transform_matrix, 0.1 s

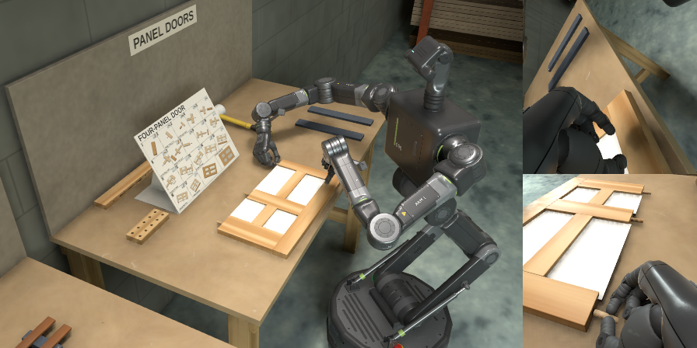R 427 -324 -1, -38 42 -82, 74 67 0, 0, tips 18 35 107, 19 54 108, 7 44 67, -10 41 60, -22 40 55. L 312 -95 67, 19 -19 -96, 71 71 0, 14, tips 15 -26 124, 15 -68 125, 6 -43 74, -10 -40 66, -22 -39 60. Base. Camera 1034 1223 1100, -27 -78 -57, -95 33 1
right matrix: -0.553 0.740 -0.382 0.427 0.606 0.672 0.425 -0.324 0.572 0.003 -0.821 -0.001; gripper: 0.000; thumb: 0.018 0.035 0.107; index: 0.019 0.054 0.108; middle: 0.007 0.044 0.067; ring: -0.010 0.041 0.060; little: -0.022 0.040 0.055
left matrix: -0.683 0.706 0.189 0.312 0.680 0.708 -0.189 -0.095 -0.267 -0.001 -0.964 0.067; gripper: 0.014; thumb: 0.015 -0.026 0.124; index: 0.015 -0.068 0.125; middle: 0.006 -0.043 0.074; ring: -0.010 -0.040 0.066; little: -0.022 -0.039 0.060
base: 0.000 0.000 0.000

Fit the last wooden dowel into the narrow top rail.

right matrix: -0.553 0.740 -0.382 0.427 0.607 0.672 0.424 -0.324 0.571 0.003 -0.821 -0.001; gripper: 0.001; thumb: 0.018 0.033 0.107; index: 0.018 0.056 0.108; little: -0.021 0.040 0.055
left matrix: -0.683 0.706 0.189 0.311 0.680 0.708 -0.190 -0.095 -0.268 -0.001 -0.963 0.067; thumb: 0.014 -0.026 0.124; little: -0.021 -0.039 0.060
